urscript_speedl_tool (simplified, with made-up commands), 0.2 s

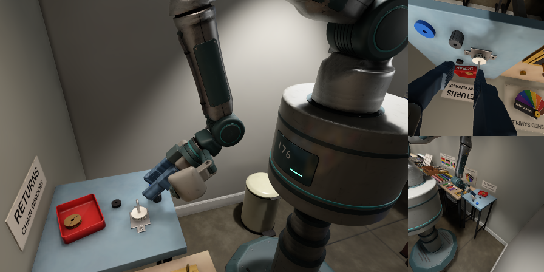R -122 417 452, -72 66 -20, 22 -6 -97, 44. Base. Camera 496, 2 49 87, 100 -3 0

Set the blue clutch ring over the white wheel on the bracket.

speedl(in_tool([-0.034, -0.183, -0.059, 0.30, 0.00, 0.28]), a=5)
rq_move(131)
set_base([0.000, 0.000, 0.00])
